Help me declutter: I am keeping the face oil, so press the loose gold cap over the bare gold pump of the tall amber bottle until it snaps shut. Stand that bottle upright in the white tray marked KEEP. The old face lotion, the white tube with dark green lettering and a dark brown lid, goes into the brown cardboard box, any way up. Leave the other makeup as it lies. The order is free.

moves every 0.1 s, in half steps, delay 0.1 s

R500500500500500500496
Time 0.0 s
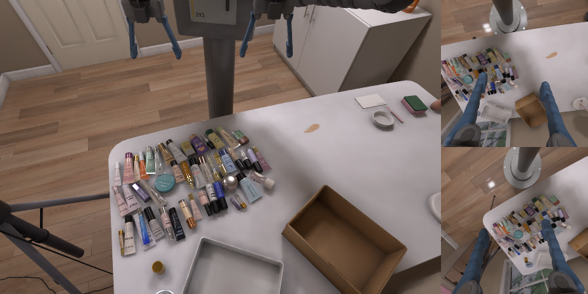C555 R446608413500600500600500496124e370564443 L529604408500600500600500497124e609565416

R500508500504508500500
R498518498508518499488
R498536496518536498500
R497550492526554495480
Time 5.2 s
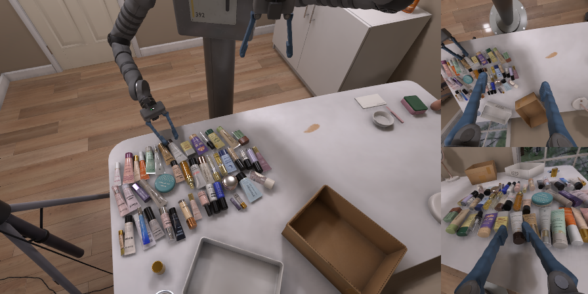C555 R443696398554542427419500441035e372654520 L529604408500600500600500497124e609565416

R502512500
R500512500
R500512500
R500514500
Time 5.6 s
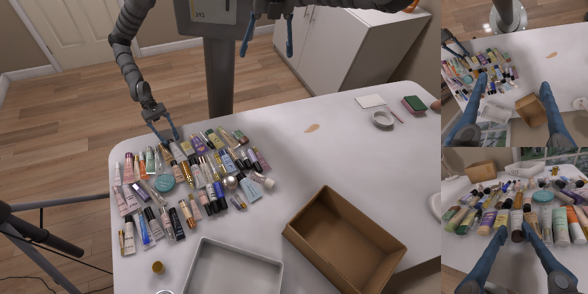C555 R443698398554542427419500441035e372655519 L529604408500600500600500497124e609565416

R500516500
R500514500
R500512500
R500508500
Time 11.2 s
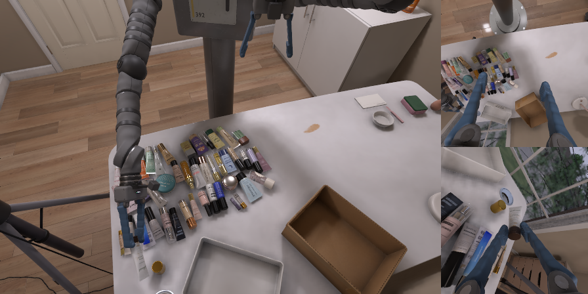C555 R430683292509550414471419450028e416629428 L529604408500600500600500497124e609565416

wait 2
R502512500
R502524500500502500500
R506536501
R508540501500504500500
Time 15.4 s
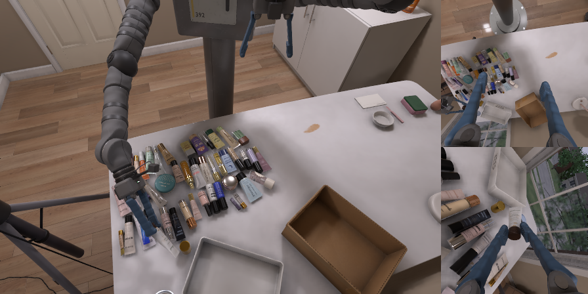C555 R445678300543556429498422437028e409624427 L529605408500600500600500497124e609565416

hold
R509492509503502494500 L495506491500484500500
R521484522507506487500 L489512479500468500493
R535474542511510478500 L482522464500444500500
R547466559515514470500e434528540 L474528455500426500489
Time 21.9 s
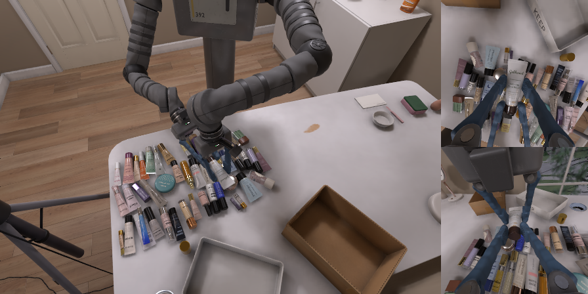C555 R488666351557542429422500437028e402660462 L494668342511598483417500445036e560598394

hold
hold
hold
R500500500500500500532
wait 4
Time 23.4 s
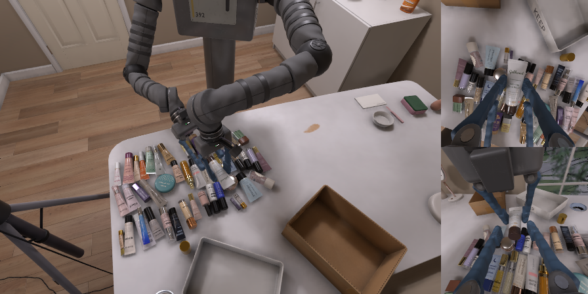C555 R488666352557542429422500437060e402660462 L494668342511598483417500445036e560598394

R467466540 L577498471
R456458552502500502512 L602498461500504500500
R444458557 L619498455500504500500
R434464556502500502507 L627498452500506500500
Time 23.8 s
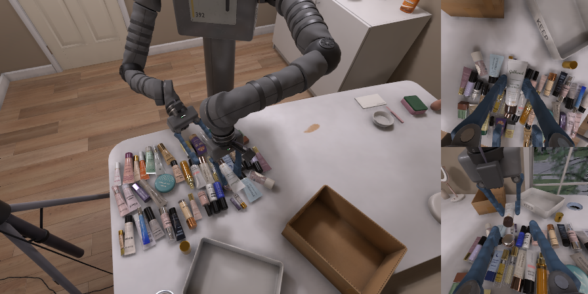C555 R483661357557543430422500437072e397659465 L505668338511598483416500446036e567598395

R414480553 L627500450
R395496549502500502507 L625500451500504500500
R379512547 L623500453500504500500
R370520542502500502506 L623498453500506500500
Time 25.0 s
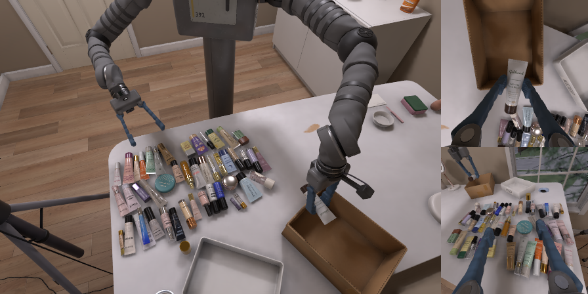C555 R429664379555546431422500438100e358639500 L571668313509598482411500454036e592596403

L564558476
L540576483
L519594492
L505604495
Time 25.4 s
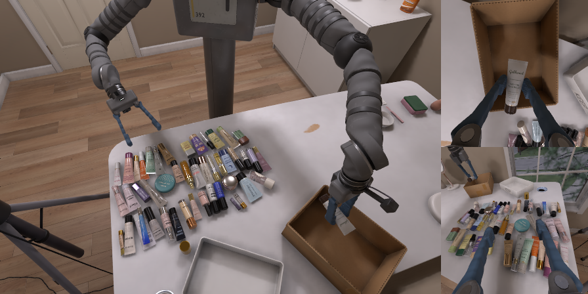C555 R428664379555546431422500438100e357639500 L582676309509598482411500455036e590600402

L502608500
L500602500
L498582500
L500556500
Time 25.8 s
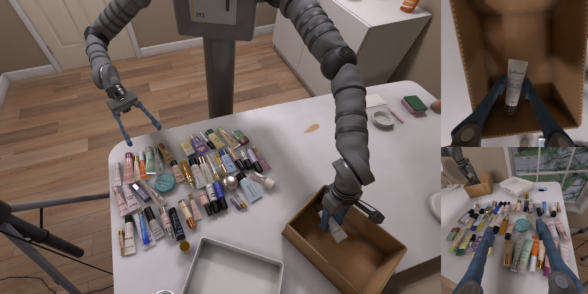C555 R428664379555547431422500438100e357639500 L582694308509598482411500455036e582609401

L500530500
hold
hold
hold
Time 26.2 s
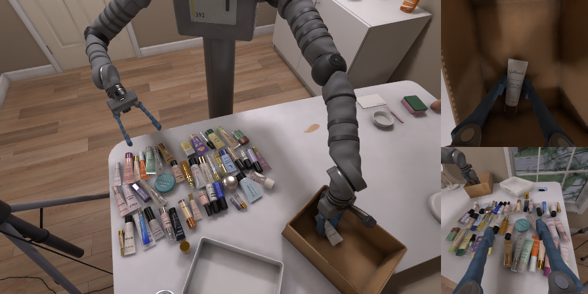C555 R428664379555546431422500438100e357639500 L582701308510598481411500455036e578613401

L500500500
L500504500
L500508500
L500510500
L500510500
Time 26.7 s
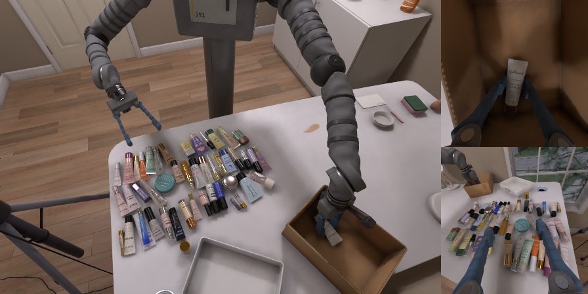C555 R428664379555546431422500438100e357639500 L582702308509598481411500455036e577613401

L500510500
L500500500
hold
hold
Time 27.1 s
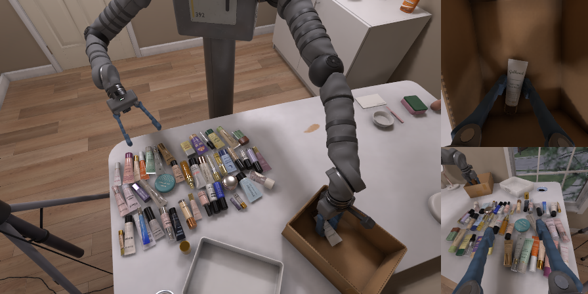C555 R428664379555546431422500438100e357639500 L582702308510598481411500455036e576614400

hold
hold
hold
L500500500500500500516
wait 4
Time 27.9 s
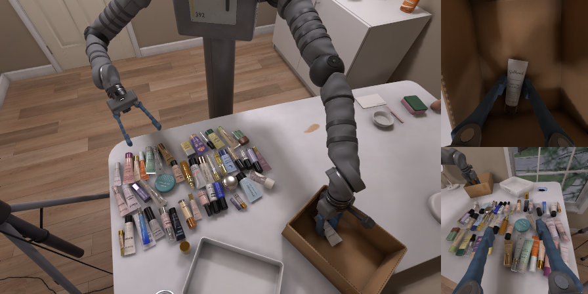C555 R428664379555546431422500438100e357639500 L582702308509598481411500455050e576614400

hold
hold
hold
L500480500
L500454502500500500497
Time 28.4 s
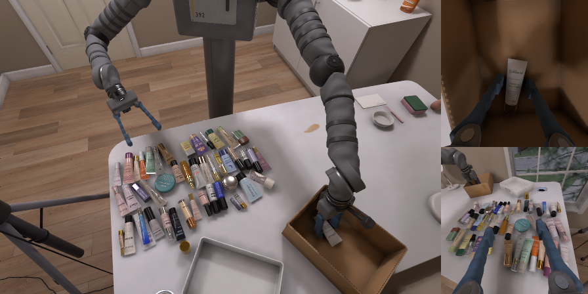C555 R428664379555546431422500438100e357639500 L582702309510598481411500455052e577613401

L496416502
L493388505500500502494
L489374507
L481376512502500502500
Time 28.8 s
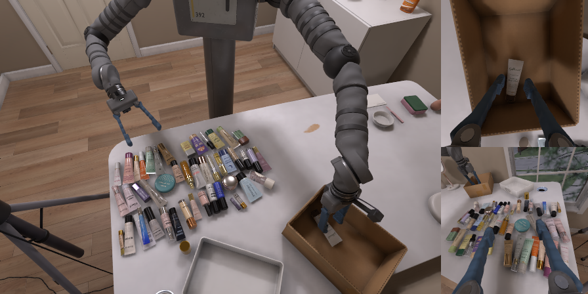C555 R428664379555546431422500438100e357639500 L581685309509598480411499455046e588604402

L462398517504502500500
L438424522506502499496
L409456529508502499500
L389480536508502499497
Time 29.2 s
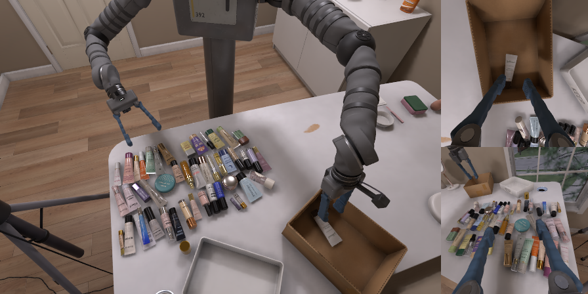C555 R428664379555546431422500438100e357639500 L574671312510598482410501456042e592598403

L374496539508502499500
L368504542508502499500
L366506542508502499500
L366506542508502499496
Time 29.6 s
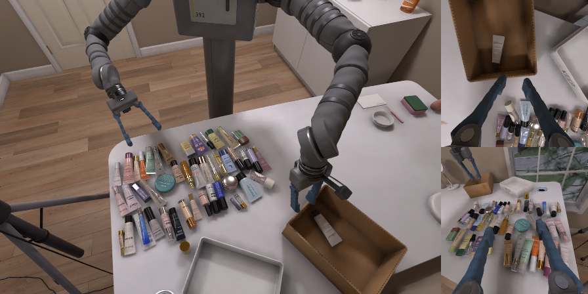C555 R428664379555546431422500438100e357639500 L553670318510598486410503457039e587596401

L366506542508502499500
L366506542510502499497
L366506542508504499500
L366506542508502499500
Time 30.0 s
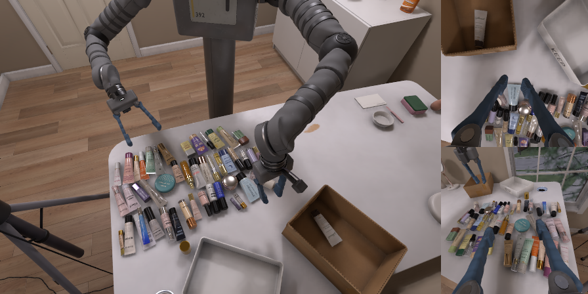C555 R428664379555547431422500438100e357639500 L528672326511599491409506458032e573596396

L366506542508502499500
L366506540508502499496
L366506542508502497500
L368506542508502497500
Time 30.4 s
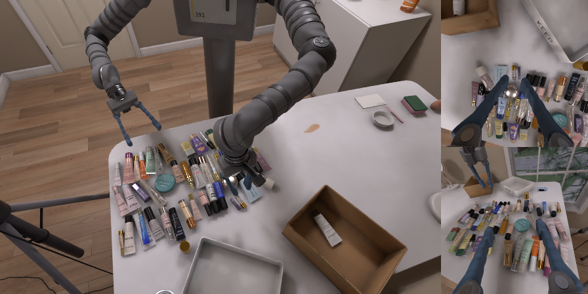C555 R428664379555547431422500438100e357639500 L505673333512599495409509460028e557597393

L366506542508502499500
L368506540508504499495
L374510539
L382518538506502497500
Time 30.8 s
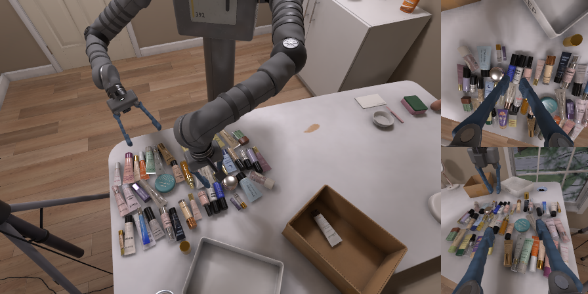C555 R428664379555547431422500438100e357639500 L485673339513599499408511461023e542597393

L402534536506502497500
L421552530
L448574522
L470586516
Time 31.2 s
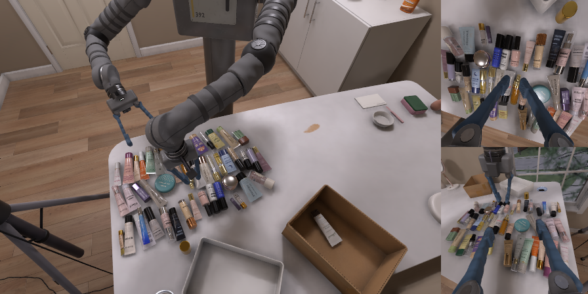C555 R428664379555547431422500438100e357639500 L469680344514599502408514463023e522600398

L487580510
L499562506
L502536502
hold
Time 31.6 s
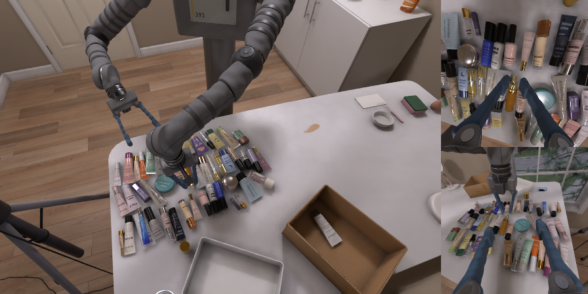C555 R428664379555546431422500438100e357639500 L467692346514599502408514463023e515607402

L500506500
hold
hold
hold
hold
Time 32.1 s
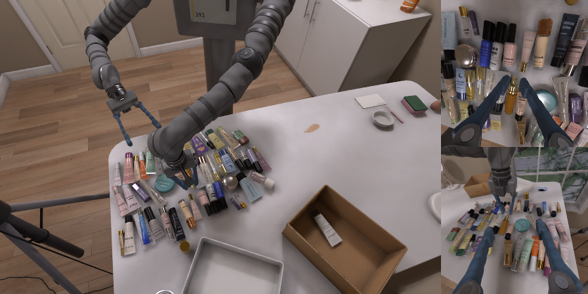C555 R428664379555546431422500438100e357639500 L467694346514599502408514463023e515609402

L500502500
L500506500
L500510500502498500500
L500512502
L498512502
L500514500
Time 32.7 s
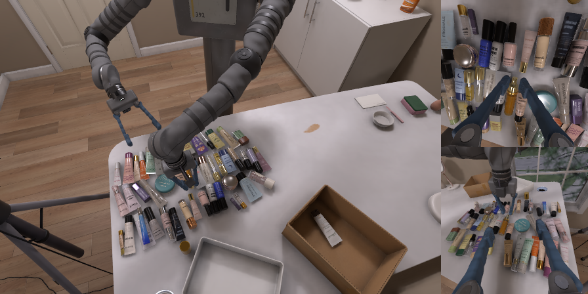C555 R428664379555546431422500438100e357639500 L467695346514599503408514462023e514609403

L500514500
L500514500
L502514502
L502514502
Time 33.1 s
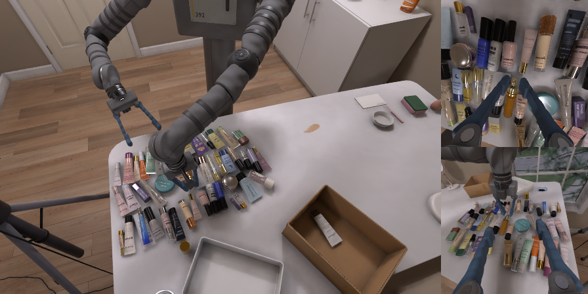C555 R428664379555546431422500438100e357639500 L467697347514599503409514462023e512611404

L502514502
L502512500
L500512500
L502512500
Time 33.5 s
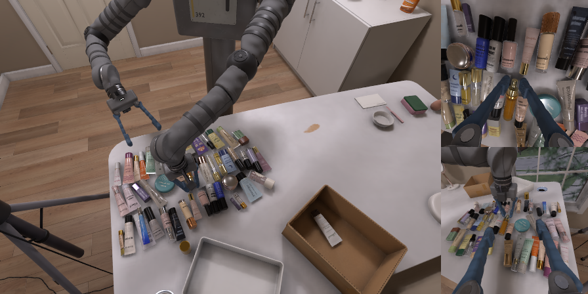C555 R428664379555546431422500438100e357639500 L467700347514599503409514462023e511612405

L502514500
L502514502
L500512502
L500510502
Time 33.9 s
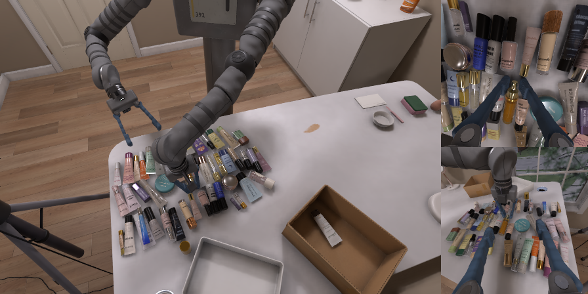C555 R428664379555546431422500438100e357639500 L468702347514599503409514462023e510613406

L500500500
hold
hold
hold
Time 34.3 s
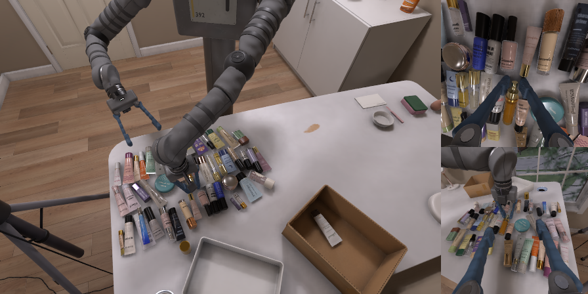C555 R428664379555546431422500438100e357639500 L468702347514599503409514462023e510613406

hold
hold
L500500500500500500496
L498500500
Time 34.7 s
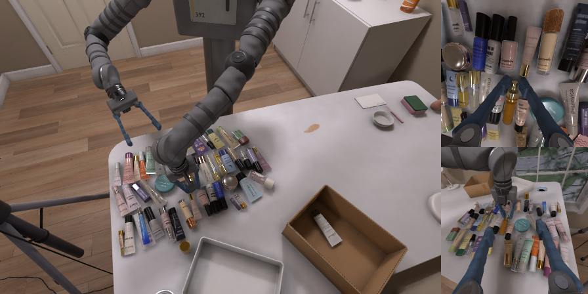C555 R428664379555546431422500438100e357639500 L468702347514599503409514462023e510613406

hold
hold
hold
hold
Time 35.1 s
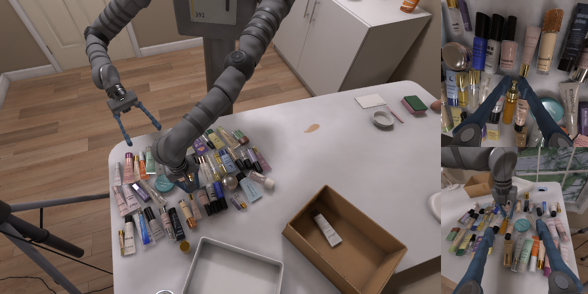C555 R428664379555546431422500438100e357639500 L468702347514599503409514462019e510613406

L498502498
hold
hold
L500502500
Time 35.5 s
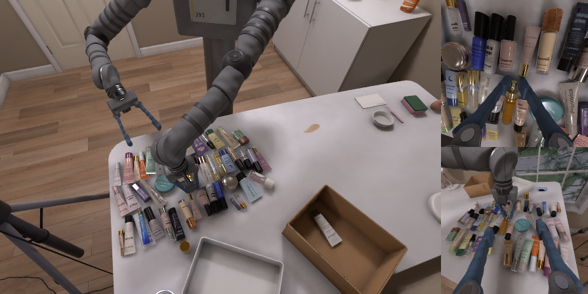C555 R428664379555546431422500438100e357639500 L467702347514599503409514462019e508613407

L500504500
L500504500
L500504500
L502506500
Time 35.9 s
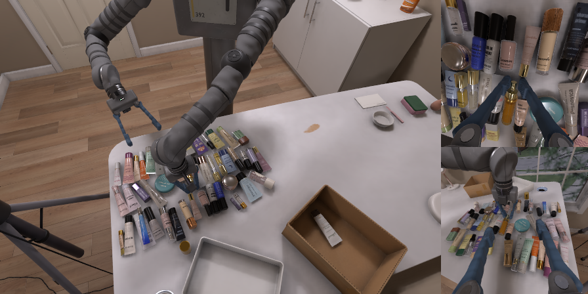C555 R428664379555546431422500438100e357639500 L467702347514599503409514462019e507613408

hold
L500500500
hold
hold
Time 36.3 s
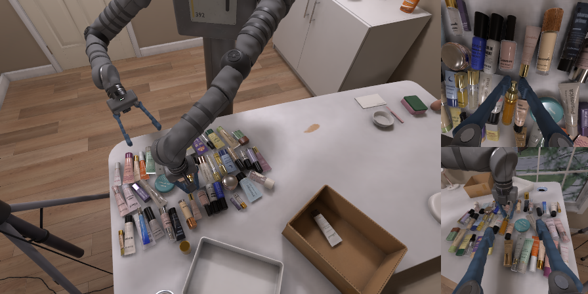C555 R428664379555546431422500438100e357639500 L467702347514599503409514462019e507613408

hold
hold
hold
L500500500500500500481
hold
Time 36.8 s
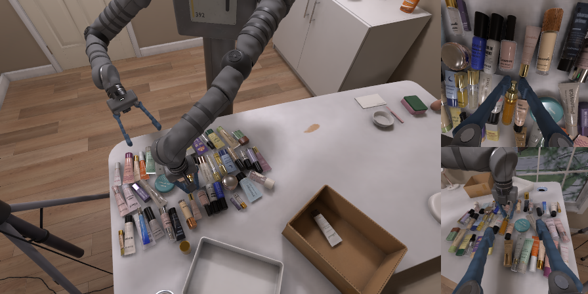C555 R428664379555546431422500438100e357639500 L467702347514599503409514462019e508613408

hold
hold
hold
hold
L500492500
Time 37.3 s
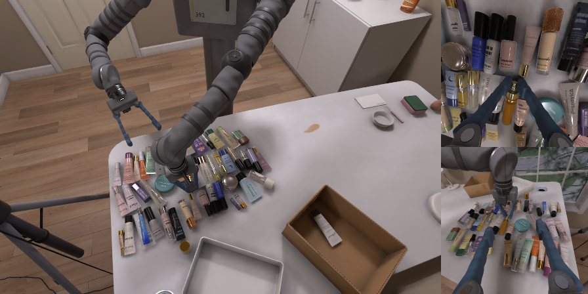C555 R428664379555546431422500438100e357639500 L467702347514599503409514462012e508613408

L500480498
L500460498
L502446500
L502434502
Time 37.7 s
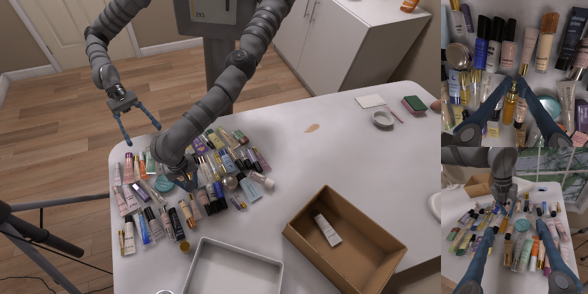C555 R428664379555546431422500438100e357639500 L467699347515599502409514462012e510612406

L502434502
L502444502
L502460502
L500476502
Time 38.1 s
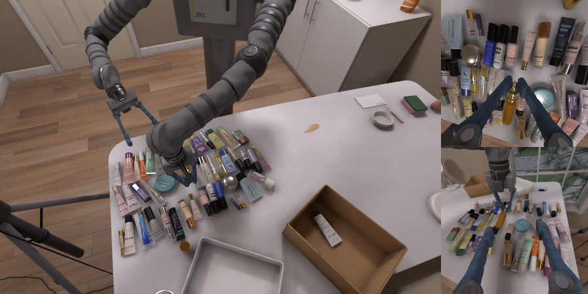C555 R428664379555546431422500438100e357639500 L467688347514599502409514462012e518606401

hold
hold
hold
L500498498500500502500
hold
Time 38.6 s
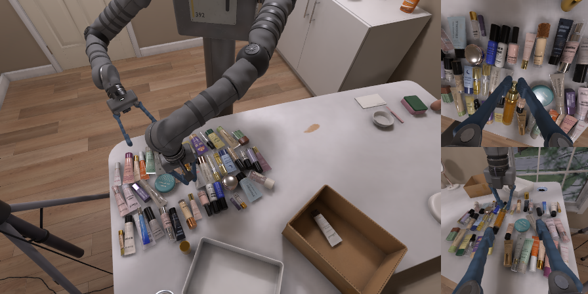C555 R428664379555546431422500438100e357639500 L467686347515599503409514462012e519604400

hold
L500500500
L502498498498504500500
L503494494494510499500
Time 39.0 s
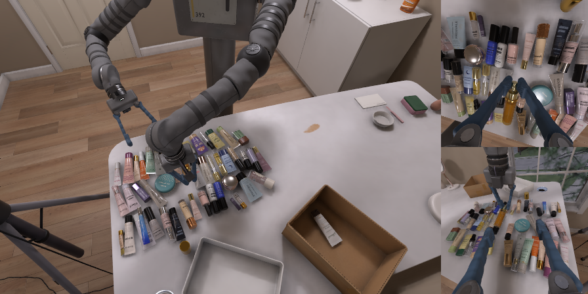C555 R428664379555546431422500438100e357639500 L467686347514599502408514462012e519604400

L507486487488520497500
L508478479484528498500
L511474473478536499500
L511472471476540499500
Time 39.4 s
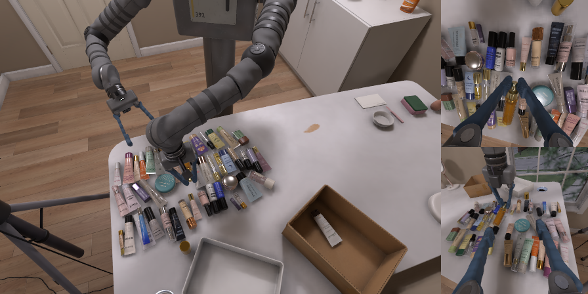C555 R428664379555546431422500438100e357639500 L468684344515599493405512473012e526602397

L511470471474542499500
L511470471474542501500
L511470471474542503500
L511470471474542505500
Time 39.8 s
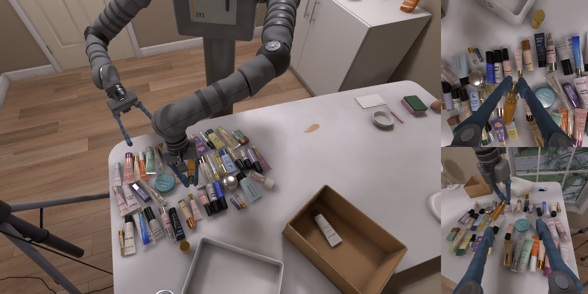C555 R428664379555546431422500438100e357639500 L470679339511596474401510495012e537599394

L509470471475540507500
L509472471475540509500
L507472471475540511500
L507472473475542511500
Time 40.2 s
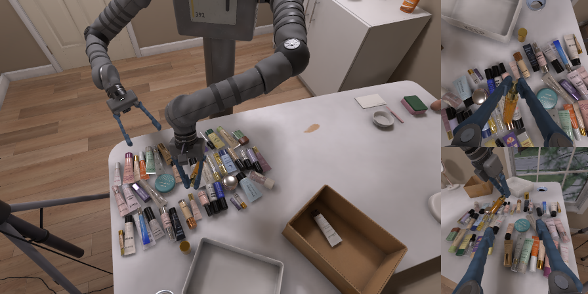C555 R428664379555546431422500438100e357639500 L472675334501592460401508515012e546597393

L507472473477542513500
L507474473477540513500
L507474473478540515500
L507474475478540517500
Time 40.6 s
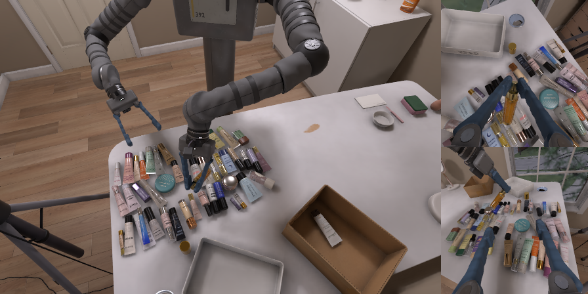C555 R428664379555546431422500438100e357639500 L473670330484585449407505537012e559598393

L507474475478540519500
L507476477480540521500
L505478477482540520500
L505480477483540522500
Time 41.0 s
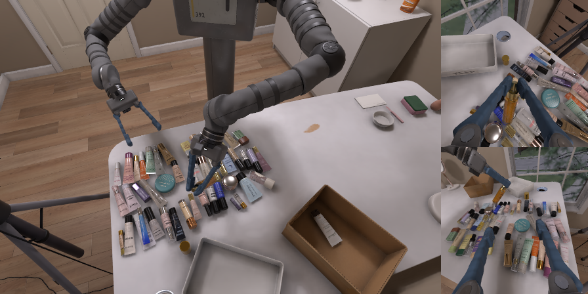C555 R428664379555546431422500438100e357639500 L474666325464575445418502557012e572602396

L509476471481534524500
L513470460475522527500
L520466449472508532500
L521466443470500534500
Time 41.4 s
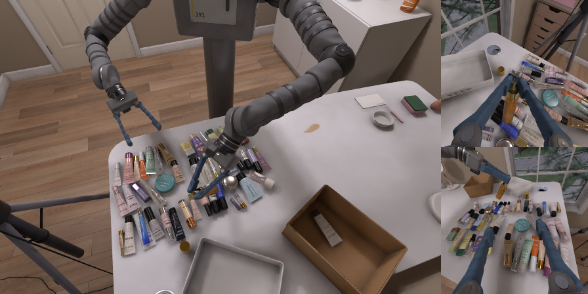C555 R428664379555546431422500438100e357639500 L475662321443563446431500572013e581606400

L523470443468496534500
L523474443466494534500
L524480445466492534500
L524484445466492534500e479614547
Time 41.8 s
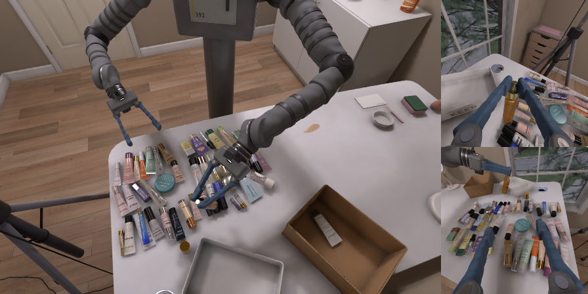C555 R428664379555546431422500438100e357639500 L479656310433537436431499572013e585620406

L526488449466492534500
L526490450466492534500
L529492442469484528500e445574527
L534494427478474519500e426568521
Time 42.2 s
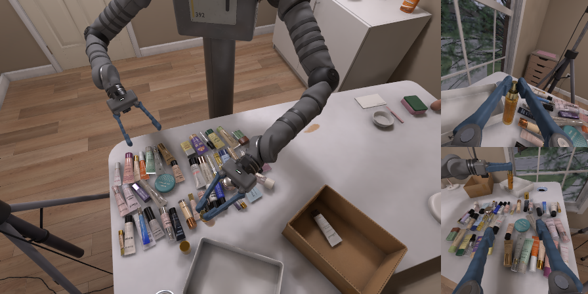C555 R428664379555546431422500438100e357639500 L483654301431510429428499570013e579635412

L537498419485464512500
L539510419495456505500
L534536433500460502500
L525564455
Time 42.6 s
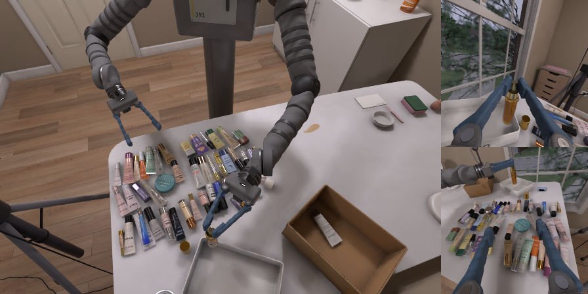C555 R428664379555547431422500438100e357639500 L488652290443499418418500557013e568643414

L515584474502486500500e453498492
L505588487
L499578494
L500562498
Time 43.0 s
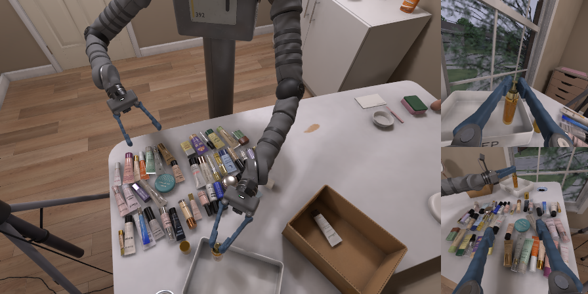C555 R428664379555547431422500438100e357639500 L491664284453499412412500547013e557645415

L502538500
L502518500
L500506500
hold
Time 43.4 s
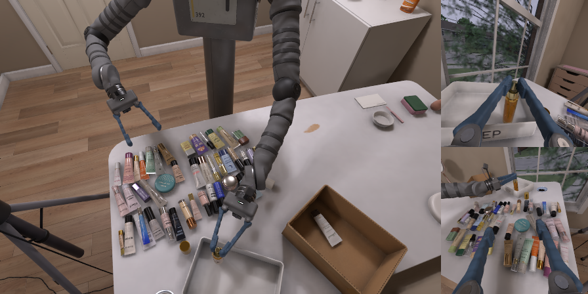C555 R428664379555547431422500438100e357639500 L492673283453500412412500547013e554644413

hold
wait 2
L500502500
L500504500498500500500
L500506500
